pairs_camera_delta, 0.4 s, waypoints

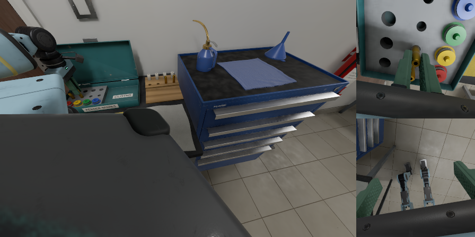R 368 3 64, 1 65 76, 58 61 -53, 110. L -473 -130 556, 0 65 76, 19 74 -64, 13. Base. Head 54 49. Camera 396, 0 -66 -75

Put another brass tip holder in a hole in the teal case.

R: position x=+0 y=+0 z=+0 | L: position x=+0 y=+7 z=+8 grip=-4 | base forward=+0 left=+0 turn_left=+0.0
